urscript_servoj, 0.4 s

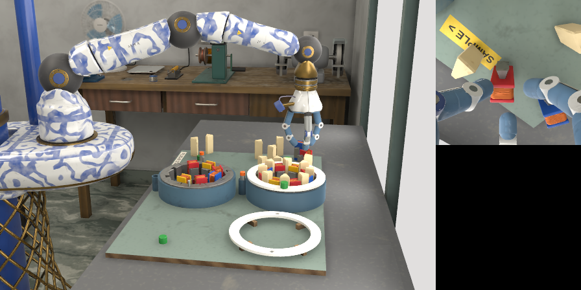R joints -8 66 -25 43 24 75 -99, 700 -2 88, 0 0 -100, -1 100 0, 34, tips 0 -25 147, 22 12 147, -22 12 147. Torso joints 524. Base. Camera 421 -1359 528, 3 95 -31, 100 -4 -1
servoj([-0.1464, 1.1501, -0.4357, 0.7458, 0.4155, 1.3022, -1.7324])
rq_move(195)
set_thumb([0.000, -0.025, 0.147])
set_index([0.022, 0.012, 0.147])
set_middle([-0.022, 0.012, 0.147])
set_torso([0.524])
set_base([0.000, 0.000, 0.0000])

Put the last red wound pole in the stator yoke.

servoj([-0.1277, 1.1922, -0.4278, 0.6974, 0.4154, 1.3041, -1.7380])
rq_move(194)
set_base([0.000, 0.000, 0.0001])
